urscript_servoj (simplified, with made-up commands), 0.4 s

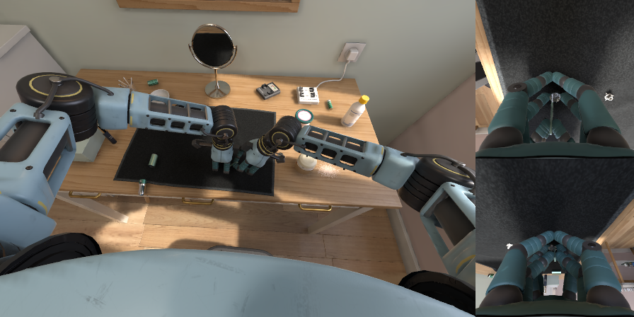R joints 56 30 -84 95 -106 55 61, 427 26 36, 0 50 -87, -100 0 0, 0, tips 19 -7 131, 19 6 130, -19 8 131, -19 -8 131. L joints 81 25 -112 95 -102 69 74, 432 91 19, 0 8 -100, 100 0 0, 0, tips 19 2 132, 19 -9 132, -19 -15 131, -19 17 131. Torso joints 685. Base. Head 6 60. Camera 120 6 618, 49 5 -87, 10 -100 0
right: servoj([0.9800, 0.5177, -1.4634, 1.6610, -1.8504, 0.9577, 1.0612])
right: rq_move(255)
right: set_thumb([0.019, -0.007, 0.131])
right: set_index([0.019, 0.006, 0.130])
right: set_middle([-0.019, 0.008, 0.131])
right: set_ring([-0.019, -0.008, 0.131])
left: servoj([1.4205, 0.4379, -1.9615, 1.6493, -1.7824, 1.2058, 1.2938])
left: rq_move(255)
left: set_thumb([0.019, 0.002, 0.132])
left: set_index([0.019, -0.009, 0.132])
left: set_middle([-0.019, -0.015, 0.131])
left: set_ring([-0.019, 0.017, 0.131])
set_torso([0.685])
set_base([0.000, 0.000, 0.0000])
set_head([0.0980, 1.0505])

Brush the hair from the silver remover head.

right: servoj([0.9809, 0.5105, -1.4633, 1.6553, -1.8520, 0.9594, 1.0635])
right: set_thumb([0.019, -0.005, 0.130])
right: set_index([0.019, 0.003, 0.129])
right: set_middle([-0.019, 0.003, 0.129])
right: set_ring([-0.019, -0.003, 0.129])
left: servoj([1.4200, 0.4369, -1.9617, 1.6479, -1.7822, 1.2059, 1.2934])
left: set_thumb([0.019, -0.004, 0.129])
left: set_index([0.019, 0.002, 0.128])
left: set_middle([-0.019, -0.008, 0.128])
left: set_ring([-0.019, 0.009, 0.128])
set_base([0.000, 0.000, 0.0002])
